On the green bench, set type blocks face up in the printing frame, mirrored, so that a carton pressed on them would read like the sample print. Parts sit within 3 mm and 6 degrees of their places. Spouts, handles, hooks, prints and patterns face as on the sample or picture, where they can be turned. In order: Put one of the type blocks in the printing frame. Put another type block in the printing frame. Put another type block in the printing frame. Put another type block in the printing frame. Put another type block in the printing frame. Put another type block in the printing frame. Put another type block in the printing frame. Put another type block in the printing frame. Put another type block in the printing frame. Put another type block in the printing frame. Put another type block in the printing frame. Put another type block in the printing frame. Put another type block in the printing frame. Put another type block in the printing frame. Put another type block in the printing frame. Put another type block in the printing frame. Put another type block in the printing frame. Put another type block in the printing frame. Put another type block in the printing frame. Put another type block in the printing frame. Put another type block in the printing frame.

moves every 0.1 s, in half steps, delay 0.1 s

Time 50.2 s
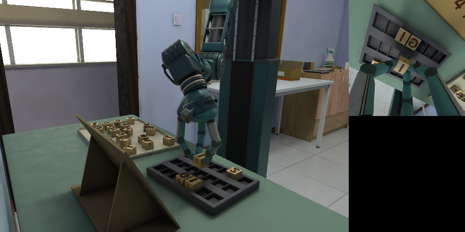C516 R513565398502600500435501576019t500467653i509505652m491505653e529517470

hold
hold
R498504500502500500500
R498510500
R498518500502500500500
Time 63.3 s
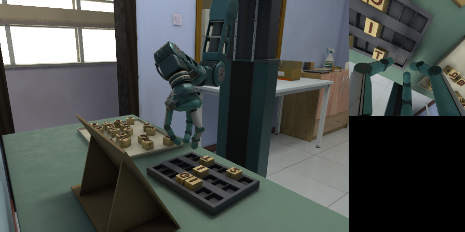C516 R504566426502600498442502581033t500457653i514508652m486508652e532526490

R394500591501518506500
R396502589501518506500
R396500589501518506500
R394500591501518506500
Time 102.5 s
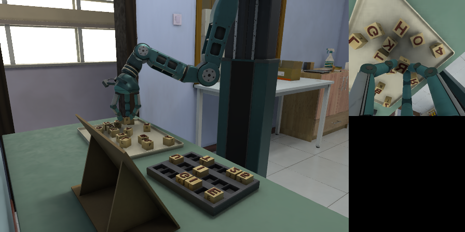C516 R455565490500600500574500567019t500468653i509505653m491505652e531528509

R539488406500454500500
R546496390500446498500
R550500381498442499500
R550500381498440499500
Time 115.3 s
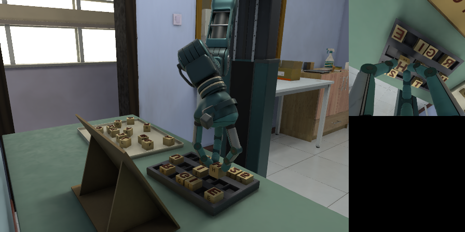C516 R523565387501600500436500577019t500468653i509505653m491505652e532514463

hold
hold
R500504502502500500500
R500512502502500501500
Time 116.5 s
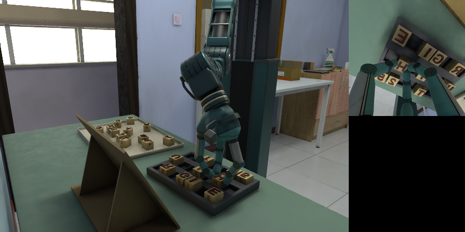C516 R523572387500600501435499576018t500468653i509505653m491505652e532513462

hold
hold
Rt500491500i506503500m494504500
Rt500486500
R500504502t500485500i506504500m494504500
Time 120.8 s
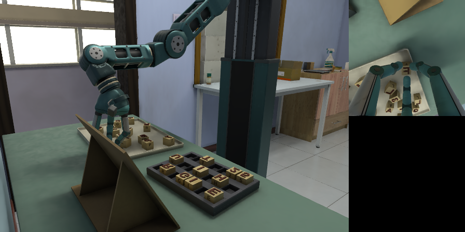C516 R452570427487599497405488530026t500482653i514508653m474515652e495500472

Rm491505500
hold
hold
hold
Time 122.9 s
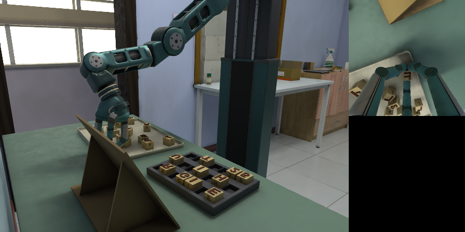C516 R452575426487599497405488529022t500490653i509505653m467519653e494498471

Rt500504497m514492496
hold
hold
hold
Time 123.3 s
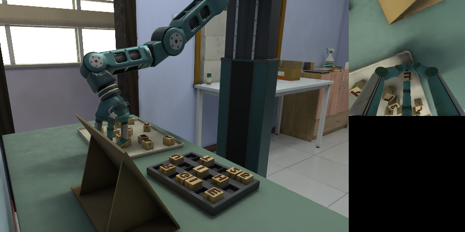C516 R452575426487599497405488529021t500490652i508505651m468519653e494498471

R500496500
R500490500
R500476500
R502464500
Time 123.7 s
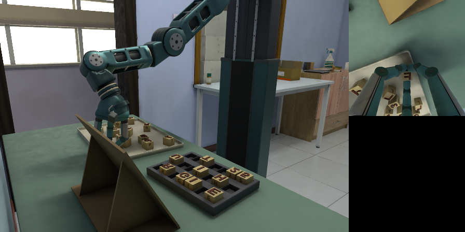C516 R452573426487599497405488529021t500490652i508505651m468519653e494498471

R505456497500504500500
R514454490500510500500
R530462479500524498500
R546476467500540498500
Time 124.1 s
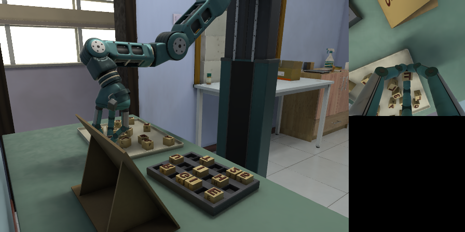C516 R453564425486599498407488534021t500490652i508505651m468519653e497501472

R561488455501554498500
R572496448501562498500
R577500443500566498500
R577504443500568498500
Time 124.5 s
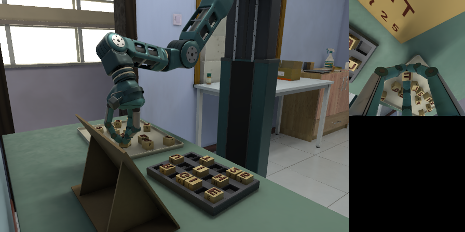C516 R466562416488599503426489566021t500490652i508505651m468519653e506508472

R577508443500568500500
R574512448500564502500
R563512454500554502500
R549508464500544502500
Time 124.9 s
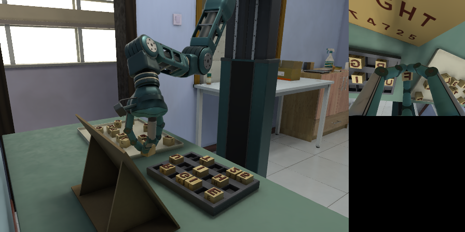C516 R481564405490599509463488592021t500490652i508505651m468519653e517513470

R532504478500528500500
R516502490500514500500
hold
hold
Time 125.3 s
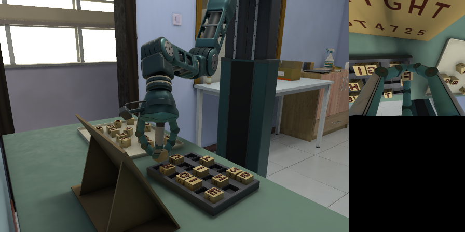C516 R487565400492599511480488597021t500490652i508505651m468519653e522514468

hold
R500504500
R500510500501500498500
R500518500503500495500
R498520499
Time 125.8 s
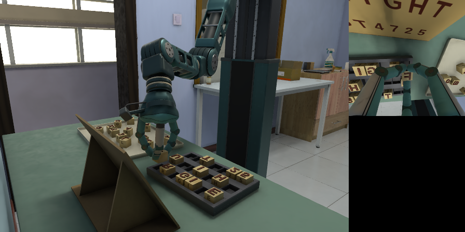C516 R487566401492599511480488597021t500490652i508505651m468519653e522514468

R498522500
R500522500
R500518500
R500514500
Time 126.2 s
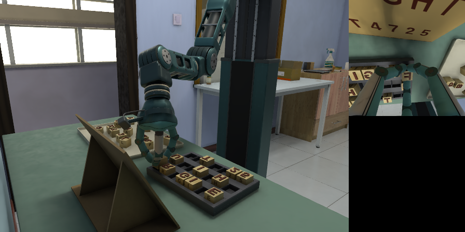C516 R487570400494599512480487597021t500490652i508505651m468519653e521513467

R500508500
hold
R500502500
hold
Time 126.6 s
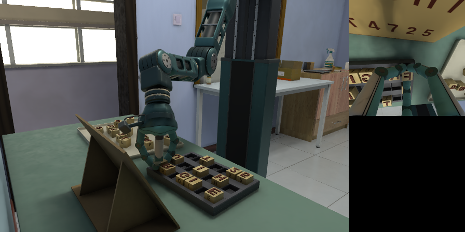C516 R487572400494599512480487597021t500490652i508505651m468519653e521513467

hold
hold
Rt500490500i506504500m494503500
Rt500492499m491505500
Rt500492498m490506499
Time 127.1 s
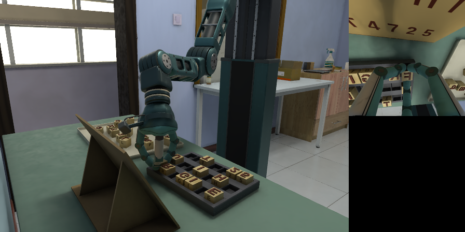C516 R487572400494599512480487597026t500487652i510506651m466520653e521513467

Rt500496500i507504500m494503500
Rt500500501i502501501m501499500
Rt500502502i500500501m504498500
Rt500503501
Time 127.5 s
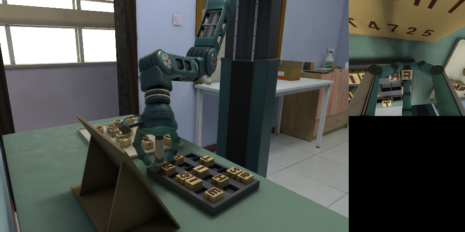C516 R487572400494599512480487597039t500481652i516509651m460523653e521513467

Ri498499501
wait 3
R500498500
R500492502
R499480502
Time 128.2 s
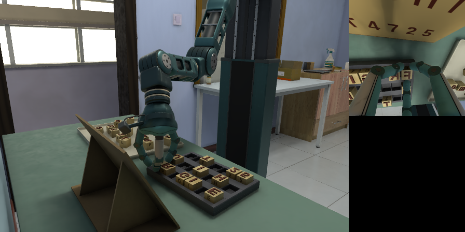C516 R487572400494599512480487597034t500484652i514508653m462522653e521513467

R496472507
R485470522500494498500
R473476543497488497500
R455486570497482495500
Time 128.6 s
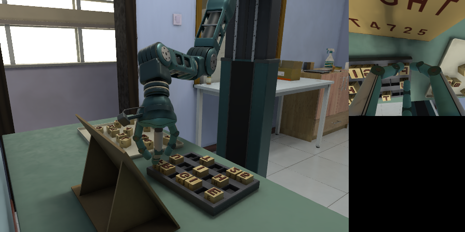C516 R486567402494599512478487597034t500484652i514508653m462522653e521514468

R442496592495478495500
R431502607494474493500
R428508612494472493500
R428512612494472493500
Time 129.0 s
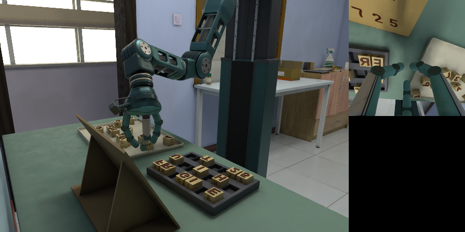C516 R475566419496600507464492593034t500484652i514508653m462522653e516517479

R431518609495474495500
R442516592495478495500
R454512573495482497500
R471506544498488499500
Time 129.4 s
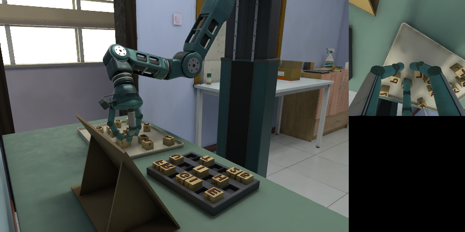C516 R461569441499600501447498585034t500484652i514508653m462522653e509517488

R485502522500494500500
hold
R498500500
hold
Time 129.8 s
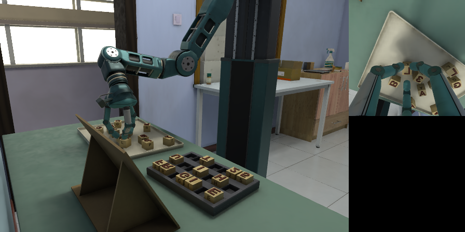C516 R457569447500600500442500582034t500484652i514508653m462522653e506517491

hold
hold
R500506500
R500512500
R500520500
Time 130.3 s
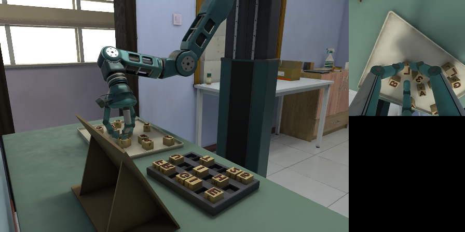C516 R457570447500600500442500582034t500484652i514508653m462522653e506516490

R500522500
R500518500
R500512500
hold
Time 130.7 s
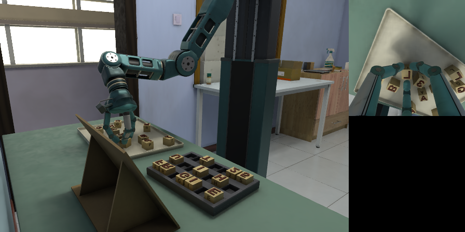C516 R457574447500600500443500582034t500484652i514508653m462522653e506516490

hold
hold
Rt500506500i495497500m507496500
hold
hold
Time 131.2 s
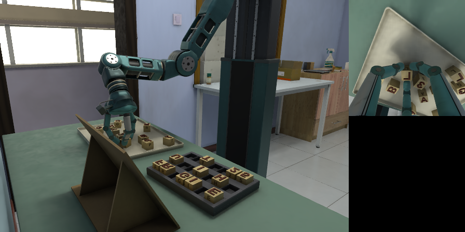C516 R457575447500600500442500582032t500485652i513508653m463521653e506516491

Rm505497499
Rt500503500i497498499m507496499
Ri496497498m510494498
Rt500504499i495497497m512493497
Rt500504498i494497497m514492496
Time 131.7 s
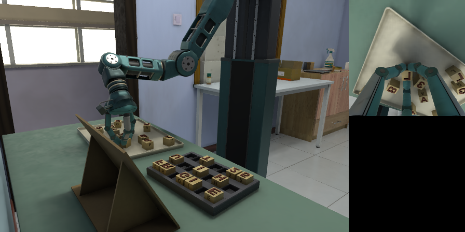C516 R457574447500600500442500582023t500489653i510506653m467519653e506517491

Ri494496497
Rt500504497
hold
hold
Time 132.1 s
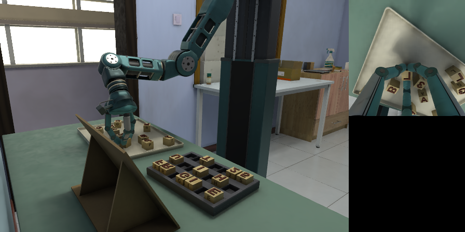C516 R457575447500600500442500582022t500490652i509505653m468519653e506517491

R500496500
R500490500
R500476500
R501464498
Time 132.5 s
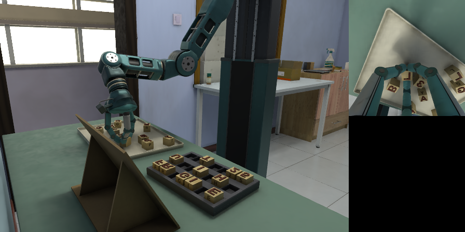C516 R457573447500600500443500582022t500490652i509505653m468519653e506517491

R506454492
R514454480500502500500
R531464458500506500500
R548476435500510498500
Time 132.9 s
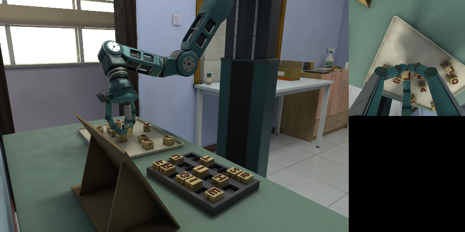C516 R459564444500600500443500582022t500490652i509505653m468519653e507516490

R565488411500516498500
R576494396500518500500
R582500388500518500500
R582500388500518498500
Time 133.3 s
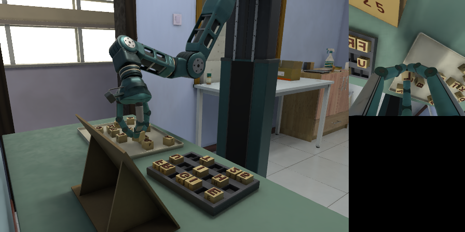C516 R473562426500600501453499588022t500490652i509505653m468519653e513518484

R582500388498520499500
R582500388498520500500
R582502388498520500500
R582502388498518499500
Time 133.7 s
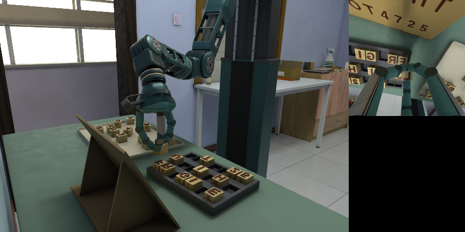C516 R490562403501600501465500594022t500490652i509505653m468519653e520516474

R580508388500518498500
R577512393500518500500
R565512409498516500500
R551508430498512500500
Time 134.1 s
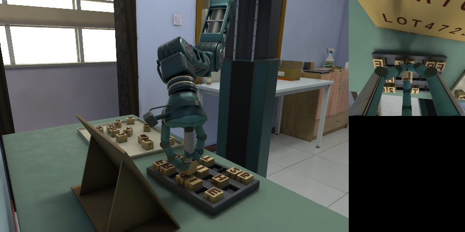C516 R506564380501600501478499597022t500490652i509505653m468519653e525509460

R531504458498508500500
R515502478
R503500493
hold
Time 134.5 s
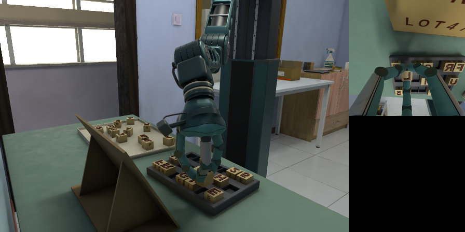C516 R512565372501600500482500598021t500490652i509505653m468519653e528504452

hold
hold
R500506500502500500500
R500512500504502501500
